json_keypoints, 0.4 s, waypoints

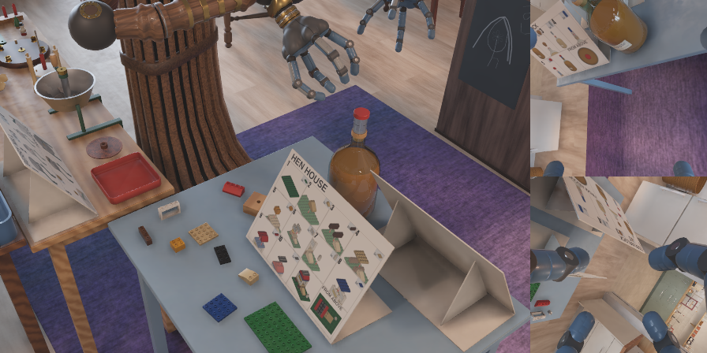R 708 -261 486, 77 -2 -64, 56 -46 69, 85, tips 0 -52 179, 53 0 178, 0 52 179, -52 0 178. L 625 254 383, 27 -74 -61, -96 -26 -11, 195, tips 0 110 179, 110 0 179, 0 -110 179, -110 0 179. Base. Camera 1307 -1379 1257, -45 61 -65, 81 59 0
{"right": {"points": [615.7, -258.4, 562.9, 678.7, -237.2, 450.2, 737.1, -285.6, 522.1], "thumb": [0.0, -52.3, 178.8], "index": [52.6, 0.2, 178.4], "middle": [0.0, 51.9, 178.7], "ring": [-52.0, 0.1, 178.3]}, "left": {"points": [591.8, 342.8, 455.9, 521.3, 225.3, 370.9, 727.8, 282.0, 394.2], "thumb": [0.0, 109.8, 178.8], "index": [109.9, 0.0, 178.8], "middle": [0.0, -109.9, 178.8], "ring": [-109.9, 0.0, 178.8]}, "base": [0.0, 0.0, 0.000]}

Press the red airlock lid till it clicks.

{"right": {"points": [615.8, -260.3, 561.5, 679.8, -239.9, 449.2, 737.4, -288.0, 521.9], "thumb": [0.0, -52.3, 178.7], "index": [52.7, 0.2, 178.4], "middle": [0.0, 52.0, 178.6], "ring": [-52.1, 0.1, 178.3]}, "left": {"points": [592.5, 343.2, 455.3, 521.9, 225.6, 370.5, 728.4, 282.3, 393.6]}}
